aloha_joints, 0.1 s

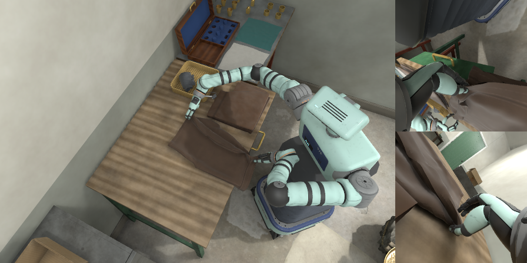R joints 15 70 -1 79 135 -55 -59, 540 -484 829, 39 13 -91, 67 64 38, 34, tips 13 16 104, 17 63 105, 3 62 105. L joints 112 12 -107 128 47 -76 19, 315 -114 821, 85 -28 -45, 52 56 65, 0, tips 11 -34 105, 18 -41 105, 4 -43 106. Torso joints 177. Base. Camera 720 371 2148, -12 -49 -86, -94 32 -5
[1.958, 0.209, -1.866, 2.236, 0.818, -1.320, 0.328, 0.00, 0.011, -0.034, 0.105, 0.018, -0.041, 0.105, 0.004, -0.043, 0.106, 0.254, 1.228, -0.012, 1.378, 2.349, -0.953, -1.023, 0.42, 0.013, 0.016, 0.104, 0.017, 0.063, 0.105, 0.003, 0.062, 0.105, 0.177, 0.000, 0.000, 0.000]

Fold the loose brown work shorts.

[1.958, 0.209, -1.866, 2.236, 0.819, -1.319, 0.327, 0.00, 0.018, -0.070, 0.085, 0.014, -0.018, 0.092, 0.004, -0.029, 0.098, 0.241, 1.231, 0.000, 1.377, 2.359, -0.962, -1.029, 0.42, 0.013, 0.016, 0.105, 0.017, 0.062, 0.105, 0.003, 0.062, 0.105, 0.177, 0.000, 0.000, 0.000]
